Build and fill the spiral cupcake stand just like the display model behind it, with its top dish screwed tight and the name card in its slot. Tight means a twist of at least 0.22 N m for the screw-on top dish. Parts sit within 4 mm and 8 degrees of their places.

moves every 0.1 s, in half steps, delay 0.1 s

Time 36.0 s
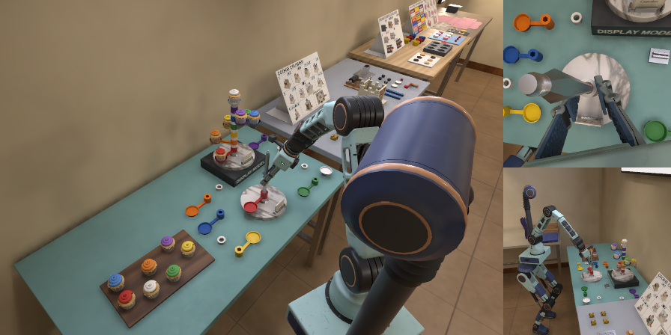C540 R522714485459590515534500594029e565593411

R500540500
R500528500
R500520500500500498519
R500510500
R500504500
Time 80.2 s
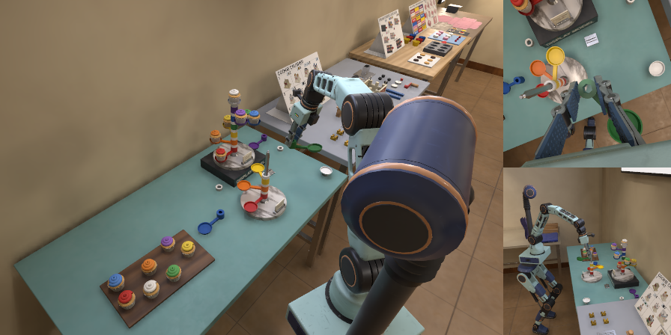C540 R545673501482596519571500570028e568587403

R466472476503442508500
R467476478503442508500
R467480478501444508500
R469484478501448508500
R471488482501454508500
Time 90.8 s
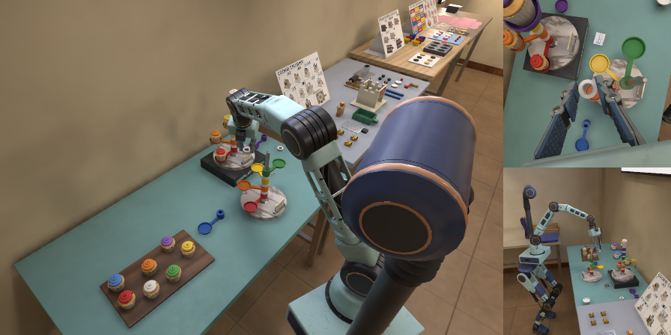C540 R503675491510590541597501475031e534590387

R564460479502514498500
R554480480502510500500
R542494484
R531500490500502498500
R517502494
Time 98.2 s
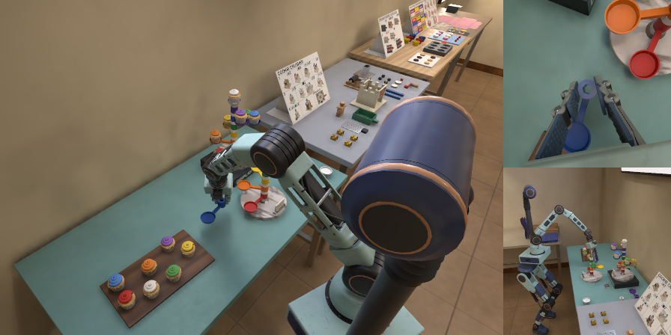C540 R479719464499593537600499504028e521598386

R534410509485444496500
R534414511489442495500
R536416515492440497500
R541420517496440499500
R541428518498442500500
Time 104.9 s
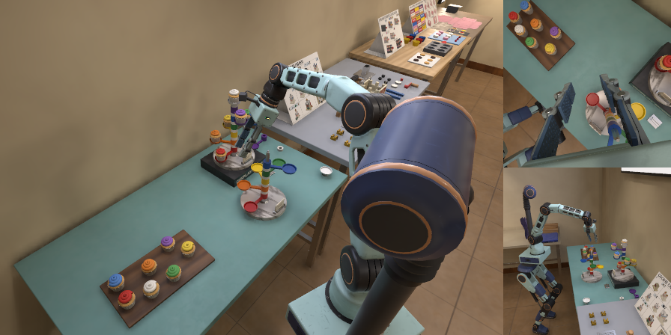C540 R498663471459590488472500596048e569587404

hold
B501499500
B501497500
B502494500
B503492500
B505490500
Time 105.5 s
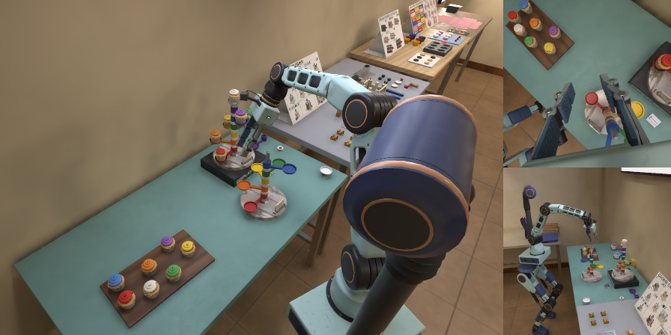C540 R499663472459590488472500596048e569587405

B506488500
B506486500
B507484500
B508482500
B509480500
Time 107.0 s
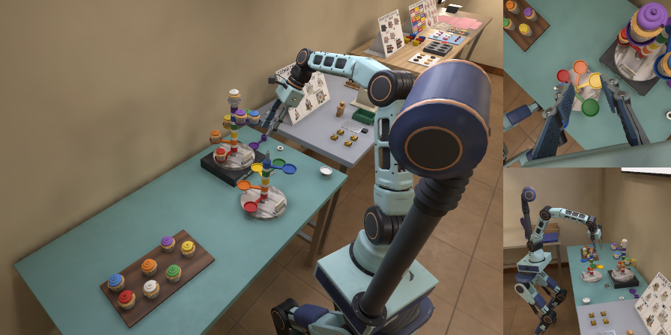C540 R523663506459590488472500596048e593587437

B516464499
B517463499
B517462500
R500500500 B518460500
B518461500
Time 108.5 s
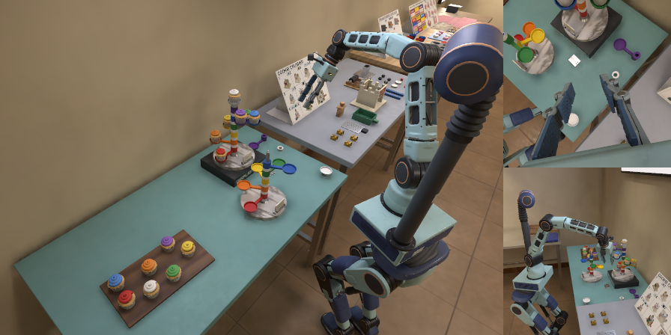C540 R565663563459590488472500596048e634587494

B517462500
B516464499
B516465499
B516466500
B515466500
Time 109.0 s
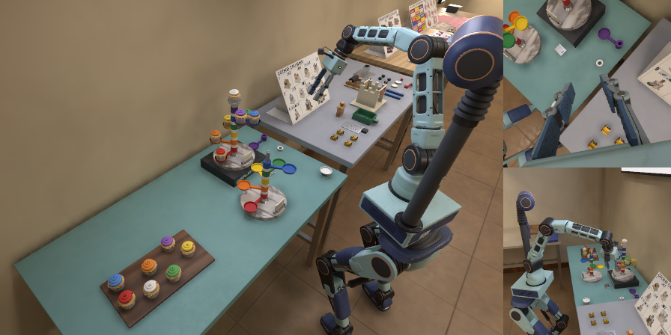C540 R578663581459590488472500596048e647587512

B514468500
B513470500
B513472500
B513473500
B512474500
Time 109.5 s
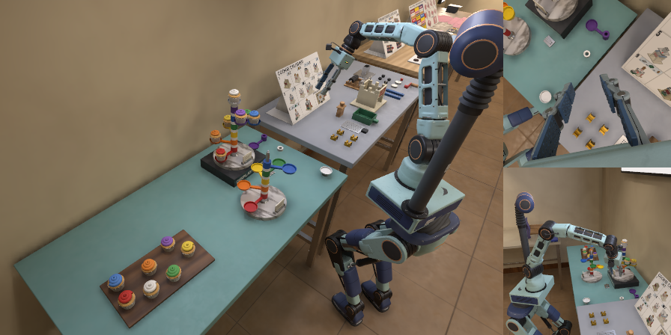C540 R589663596458590488472500596048e658587527

B511476500
B509478499
B508480499
B508482500
B508484500
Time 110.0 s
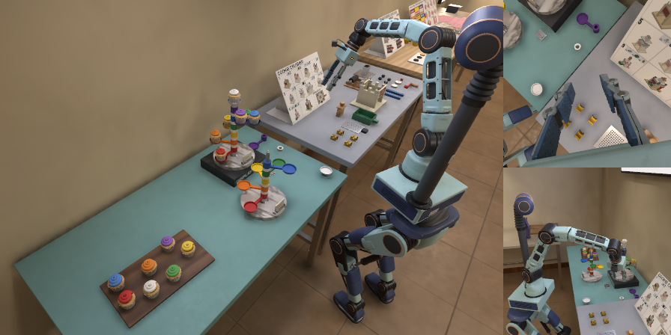C540 R597663607458590488472500596048e666587538

B507486500
B505489500
B504491500
B503493500
B502495500
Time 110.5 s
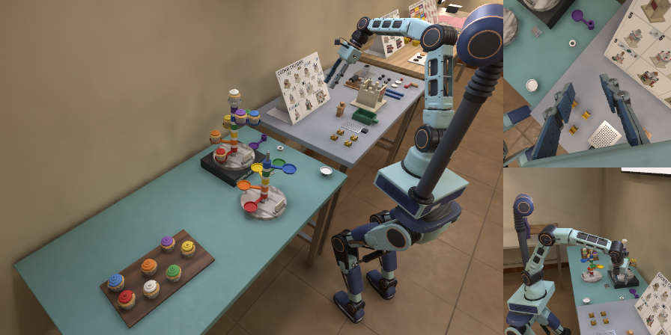C540 R601663612458590488472500596048e671587545

B501497500
hold
hold
R492516497
R481534493
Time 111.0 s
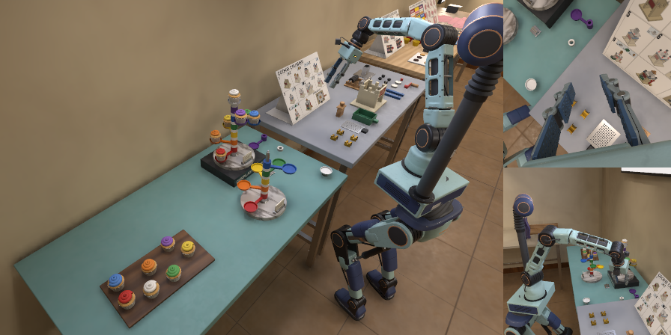C540 R601663613458590488472500596048e672587546

R470556490
R464570489
R455582484
R451588481500502500500
R444590478
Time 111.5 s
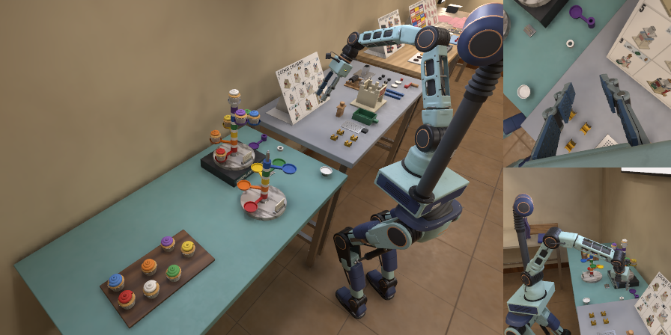C540 R592681610459590487472501596048e669590550

R440590474502502500500
R437582466502504500500
R432576459
R427570456500504502500
R427570452500506500500
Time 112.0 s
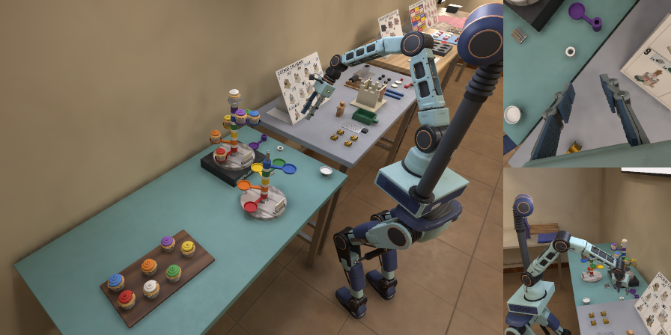C540 R575704601459590489474500597048e659596556

R430566449502506500500
R434566447502506500500
R439568452500506502500
R444570459500506502500
R458564472500506500500
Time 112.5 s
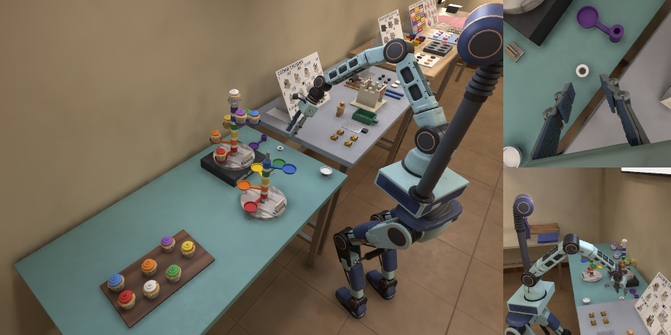C540 R557723587458590491479500598048e645604557

R467556482
R479542493
R488530498
R494514499502502502500
hold
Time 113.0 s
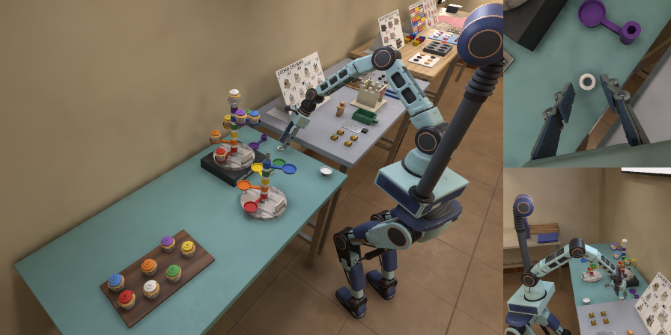C540 R550735584458590492482500598048e636613559

R500500498500500500500
hold
hold
R496514499
R490526497
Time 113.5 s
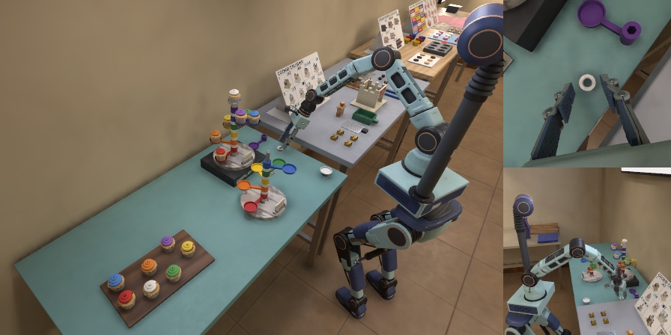C540 R549735584457590493482500598048e636613559

R486530498
R488524500500500500460
R494516499500500500460
R498506500500502500460
R500500500500502500460
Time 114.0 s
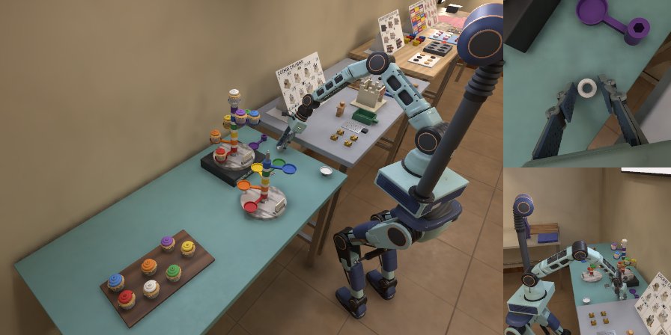C540 R547742583458590492482500598036e633618561

R500500500500500500469
hold
hold
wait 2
R500488500
R500474498
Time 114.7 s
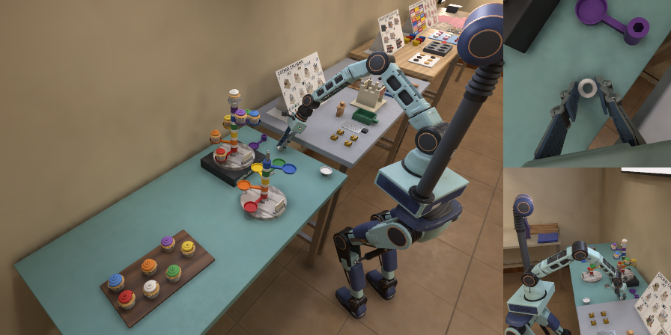C540 R547741583458590492482500598031e633618561

R499462496
R497454492
R495444478499500496500
R491434463501500494500
R486428443503500492500
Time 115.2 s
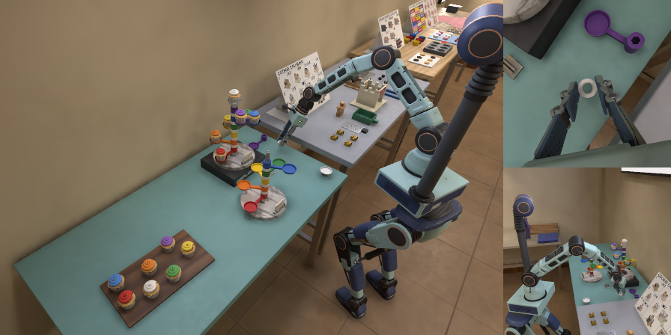C540 R546729580459591493483500598031e634611556

R482428430503500490500
R481432422500500488500
R478434418501500490500
R478438416501498492500
R478440414501498494500
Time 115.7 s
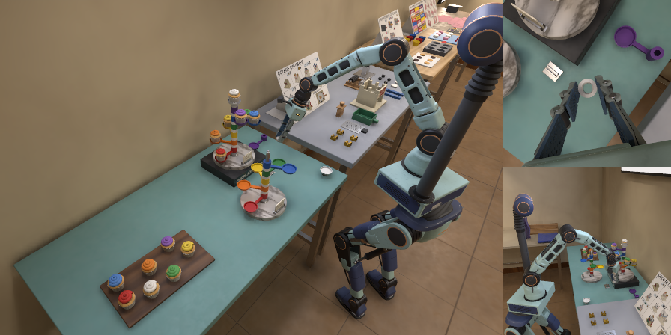C540 R541710560467594495483499599031e631597537

R478440414499500494500
R480442414499500496500
R480440412
R480440414
R480438414
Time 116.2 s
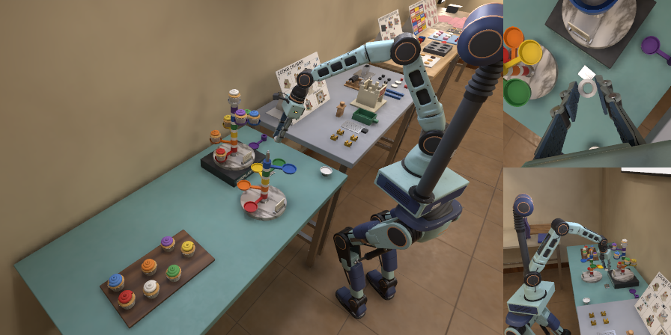C540 R536694537469595495483499598031e633589521

R478438414498500502500
R478438414499500506500
R478438414499500506500
R478442414497500508500
R478446414497500508500
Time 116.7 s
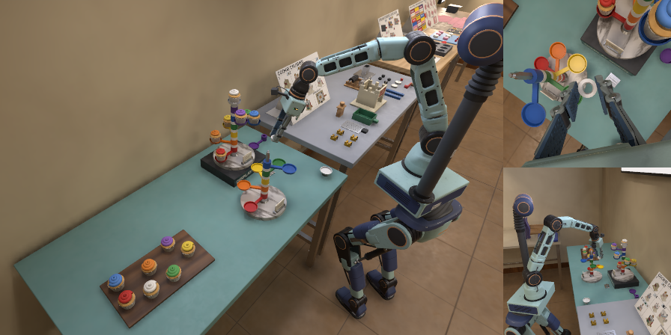C540 R530677513465594495483499599031e637585510

R480452414497498508500
R478460414497498510500
R480476426499500508500
R486488441499500506500
R488496457
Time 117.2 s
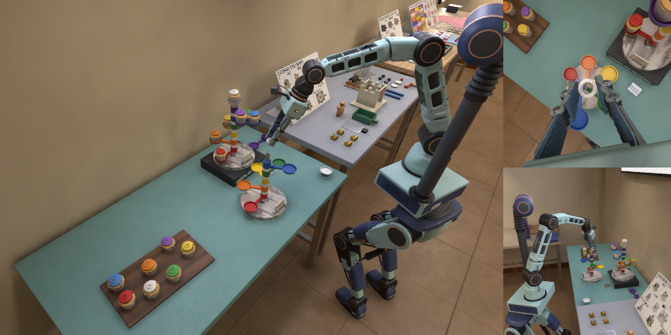C540 R525667491459591493483499599031e639583502

R492500469
R496502482
hold
hold
hold
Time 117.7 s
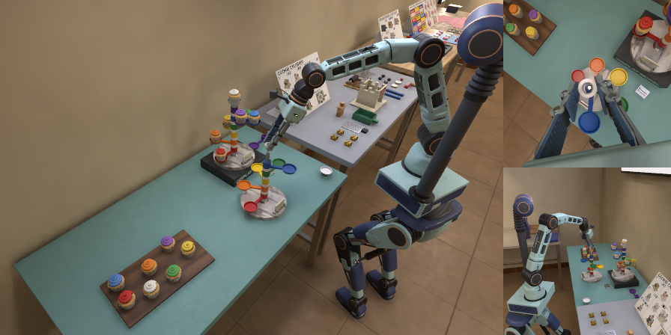C540 R524666486457590493483500598031e638583500

hold
R500508500
R500514500
R500518500
R500518500
R500520500
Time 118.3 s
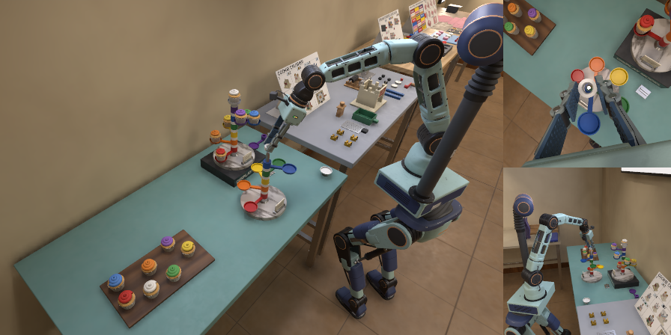C540 R524669486457590493482500598031e637583500

R500522500
R500524500
R500524500e495502493
R500526500
R500526500
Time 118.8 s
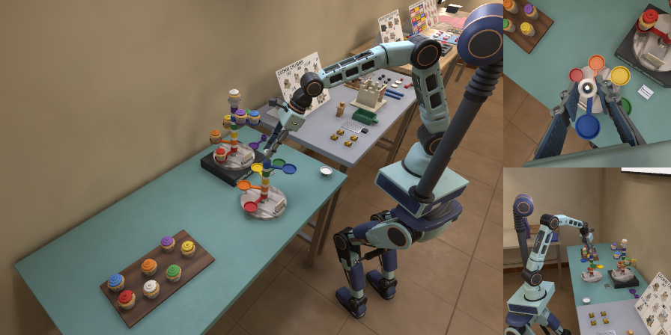C540 R523675486457590493483500598031e635584500

R500526502
R500526502
R500522500
R500516500500500500517
R500508500
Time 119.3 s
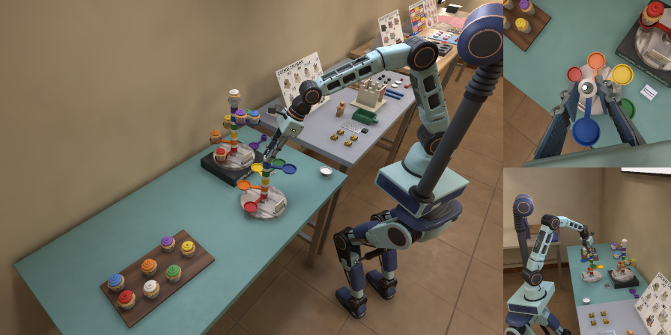C540 R523682486457590493482500598031e633585500

hold
R500502500
hold
hold
hold
R513488504
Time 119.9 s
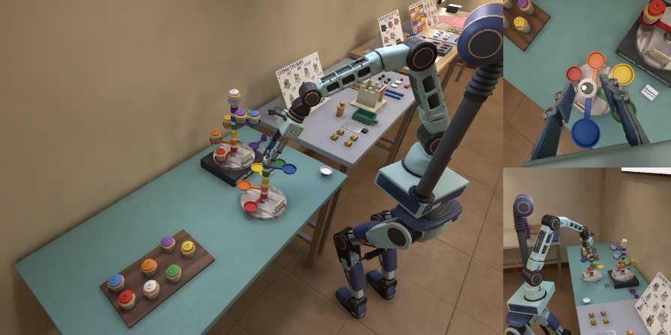C540 R523683486457590493482500598048e633586500

R526478513
R538470527502500498500
R545472544501498494500
R542484569501494492500
R537498590503494490500
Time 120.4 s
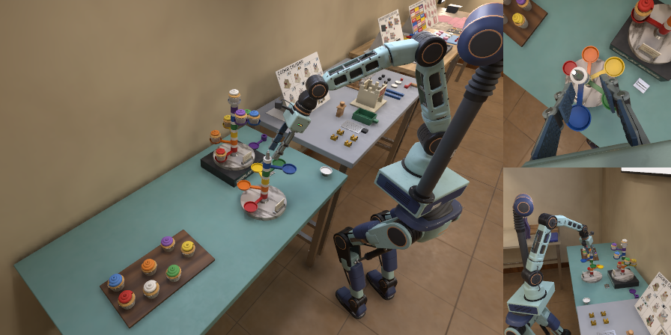C540 R531678492459591493482499598048e640582502

R526514597502494488500
R516522601502494488500
R510530604501494490500
R506534600501494492500
R504536598503496494500
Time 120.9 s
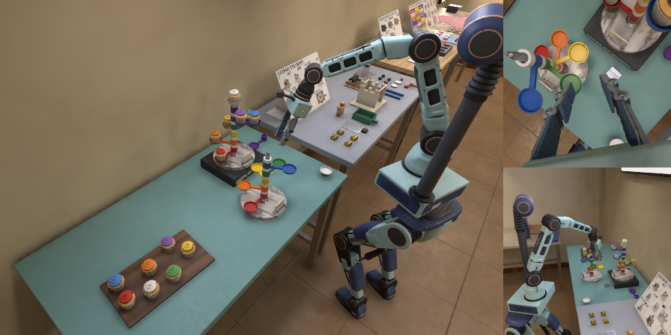C540 R537681518469595492476500597048e640583512

R500538601503496495500
R500538599502496498500
R502538599500496500500
R502538601500496502500
R500538599500496502500
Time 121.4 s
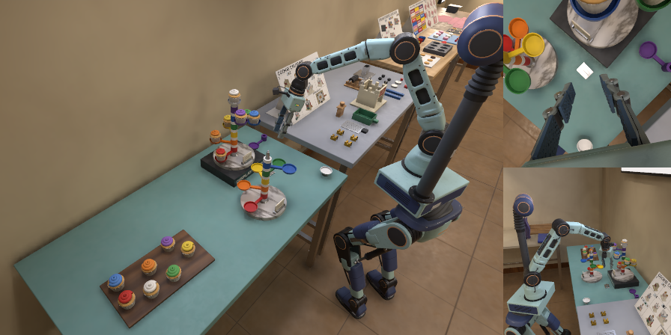C540 R538691545473596492471500596048e633591525

R500538599501496504500
R500540599499496506500e489538554
R499542595499496510500
R497546595497496510500
R497548595498498512500
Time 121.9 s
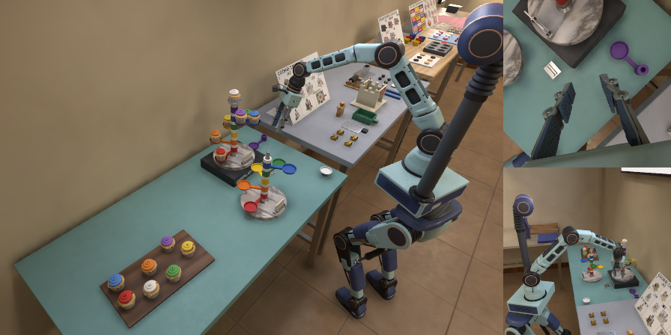C540 R537702571469595489467500594048e629601541

R495550594498498514500
R492552590496498515500
R492556588494498515500
R487562579494498517500
R483562563496498517500
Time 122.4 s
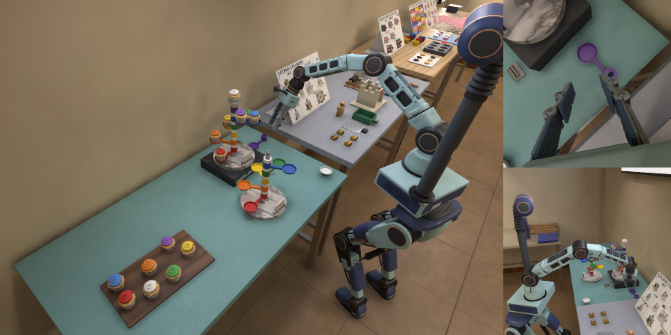C540 R535716596459590483464501593048e629621560

R482558541498500512500
R481552523499500510500
R481540509499500506500
R486528502
R492514497
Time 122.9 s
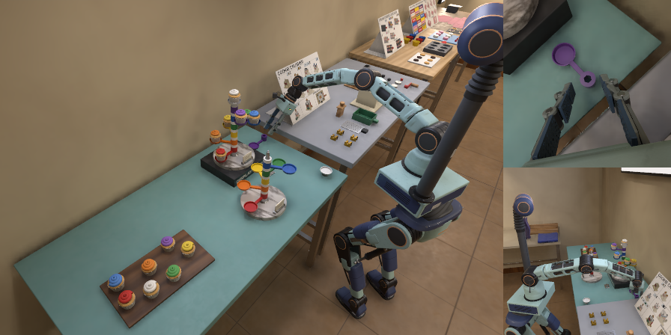C540 R530731607451585480462501593048e628641569

hold
hold
hold
R492514497
R483528494
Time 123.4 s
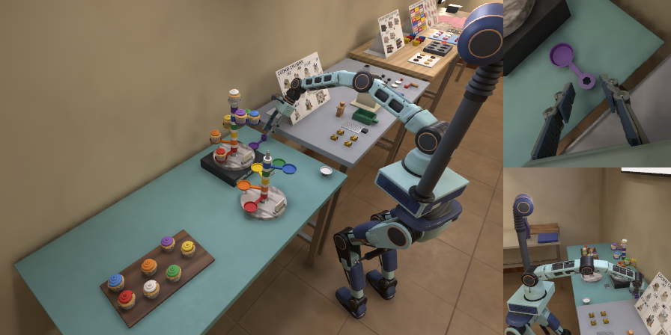C540 R529733606451585480463500593048e627642568

R481532493
R485526494
R492514497
hold
hold
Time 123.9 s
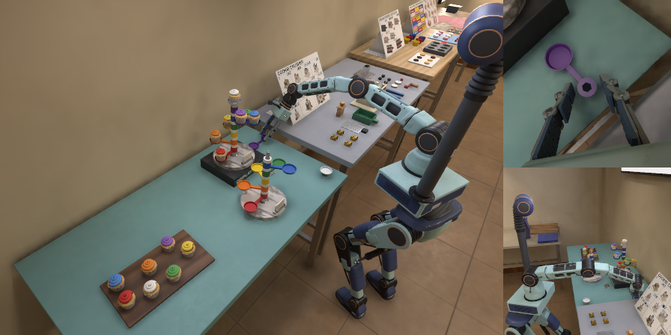C540 R525739605451585480463500593048e624649568

R500500500500500502460
R500502500500500502460
R500502500500500500460
R498500500500500500461
hold
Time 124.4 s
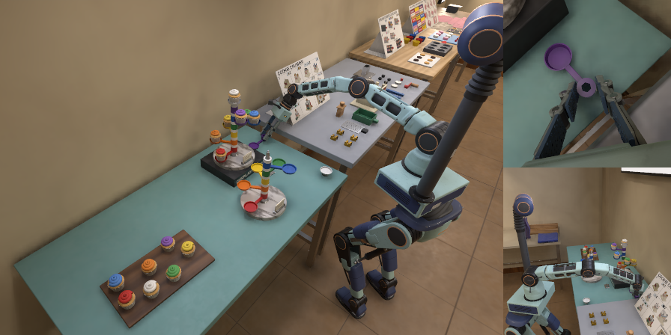C540 R525739605450584480463500593029e624649568

hold
hold
hold
R500486498
R500472498
R501460496
